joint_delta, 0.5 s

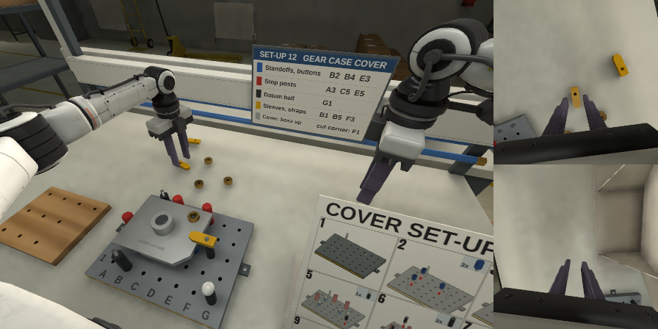R joints 106 22 -99 83 -75 89 -21, 502 -89 169, 0 0 -100, -99 16 0, 27. L joints 76 47 -73 56 78 -90 87, 572 432 36, 0 0 -100, 98 -19 0, 37. Torso joints 374. Base. Camera 148 31 500, 69 27 -67, 37 -93 0

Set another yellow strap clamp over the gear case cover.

L494493471485512531500500 B500500500
